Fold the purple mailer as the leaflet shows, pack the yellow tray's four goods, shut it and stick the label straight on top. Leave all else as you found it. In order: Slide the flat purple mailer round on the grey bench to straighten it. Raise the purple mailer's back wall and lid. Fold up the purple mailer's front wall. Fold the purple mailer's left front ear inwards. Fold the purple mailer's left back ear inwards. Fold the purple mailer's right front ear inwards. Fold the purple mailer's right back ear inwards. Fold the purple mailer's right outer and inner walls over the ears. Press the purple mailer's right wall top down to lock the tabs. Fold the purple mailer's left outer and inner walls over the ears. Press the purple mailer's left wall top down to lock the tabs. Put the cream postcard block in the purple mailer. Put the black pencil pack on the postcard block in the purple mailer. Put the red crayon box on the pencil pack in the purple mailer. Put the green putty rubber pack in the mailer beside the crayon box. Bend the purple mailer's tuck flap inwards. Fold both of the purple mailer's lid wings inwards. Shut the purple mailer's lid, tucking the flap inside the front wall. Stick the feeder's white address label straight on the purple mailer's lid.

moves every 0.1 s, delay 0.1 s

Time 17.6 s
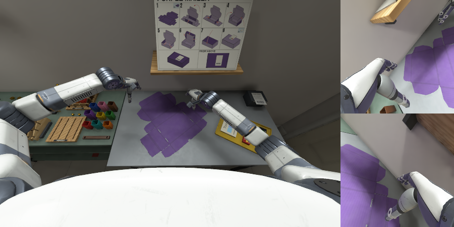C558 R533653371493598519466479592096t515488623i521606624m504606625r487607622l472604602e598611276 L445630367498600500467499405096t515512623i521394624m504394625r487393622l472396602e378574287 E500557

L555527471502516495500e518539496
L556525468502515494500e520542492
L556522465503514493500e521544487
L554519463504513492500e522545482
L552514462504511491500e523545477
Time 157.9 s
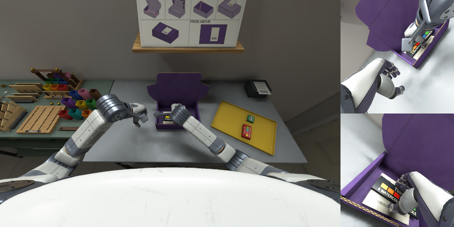C558 R505649338500600502501498600057t516510625i521583626m504581625r487581622l473581610e570627267 L462626318495599487466486407034t515478624i521429625m504429625r487429621l472427610e395615262 E500557

Rt500501500l500504500
Rt500502500
hold
R500499500
R500497500
R500487500
R500475500
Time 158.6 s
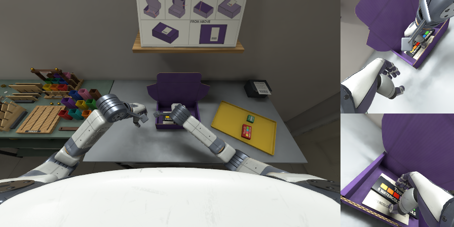C558 R505648338500600502501498600059t515509624i521584626m504584625r487585622l473586610e570627267 L462626318495599487466486407034t515478624i521429625m504429625r487429621l472427610e395615262 E500557

R501462500
R506455499500499500500e502489522
R521463497500495500500e521488516
R539476496500491499500e540489502
R551489495499489500500
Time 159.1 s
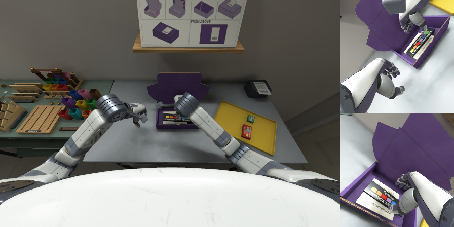C558 R511630337500600502496498600059t515509624i521584626m504584625r487585622l473586610e573623274 L462626318495599487466486407034t515478624i521429625m504429625r487429621l472427610e395615262 E500557

R555495494499488500500
R556499493500487500500
R556499494500487500500
R555499494500488500500
R555499494500488500500
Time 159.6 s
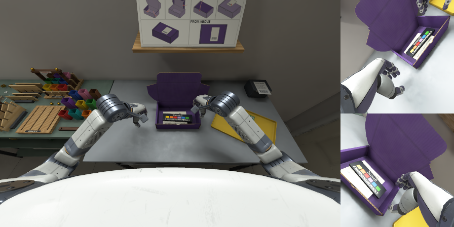C558 R540628334500600501474499597059t515509624i521584626m504584625r487585622l473586610e601616262 L462626318495599487466486407034t515478624i521429625m504429625r487429621l472427610e395615262 E500557

R555500492500486500500
R555501490500485500500
R555502488500484500500
R553503487499482500500
R549503486499481500500
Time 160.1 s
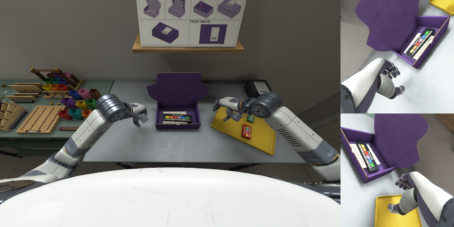C558 R568628329500600501449499586059t515509624i521584626m504584625r487585622l473586610e627594243 L462626318495599487466486407034t515478624i521429625m504429625r487429621l472427610e395615262 E500557

R546504485500481500500e521450476
R544504485500481500500e511469478
R544505484500481500500e503489480
R543505484500481500500
R543506484500481500500
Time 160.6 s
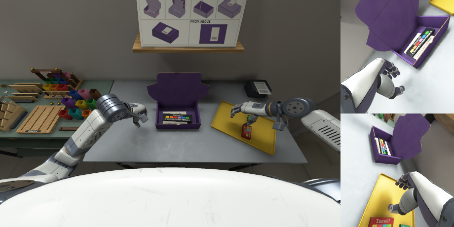C558 R592630321499600501423499564059t515509624i521584626m504584625r487585622l473586610e636574231 L462626318495599487466486407034t515478624i521429625m504429625r487429621l472427610e395615262 E500557

R541508485500481500500
R537512486499483500500
R524519491499489500500
R510523496499495499500
R502516499
